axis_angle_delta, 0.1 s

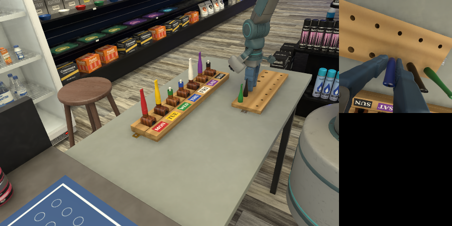R 506 -170 36, 0 1 -100, -29 96 1, 19. Base. Camera -75 642 559, 69 -47 -55, -60 -80 -8

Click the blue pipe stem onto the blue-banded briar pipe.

position: 0.1 0.2 3.3; rotation: -0.62 -0.78 0.07 0.2; gripper: 0.0
base: 0.0 0.0 0.0
